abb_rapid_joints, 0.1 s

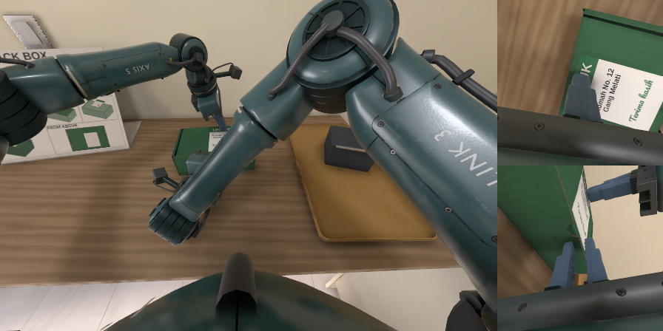R joints 116 -21 -125 103 -126 105 50, 460 46 972, 94 -29 -16, 18 1 98, 14. L joints 102 21 -95 72 -81 75 -34, 591 54 987, 23 -23 -95, -97 -10 -21, 0. Torso joints 327. Base. Camera 112 -4 1260, 73 -3 -68, -5 -100 0
T_ROB_R: MoveAbsJ [116.2,-21.0,-124.9,103.3,-126.3,105.5,49.8], vmax, fine, tool0;
T_ROB_R: g_MoveTo 14.2;
T_ROB_L: MoveAbsJ [102.1,21.0,-94.5,72.3,-81.3,74.5,-34.1], vmax, fine, tool0;
T_ROB_L: g_MoveTo 0.0;
Set_torso [327.0];
Set_base [0.0,0.0,0.0];

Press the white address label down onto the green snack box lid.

T_ROB_R: MoveAbsJ [116.2,-20.9,-125.0,103.0,-126.5,105.1,49.6], vmax, fine, tool0;
T_ROB_L: MoveAbsJ [102.3,23.2,-94.9,78.3,-81.5,74.4,-30.5], vmax, fine, tool0;
Set_base [0.0,0.2,0.0];
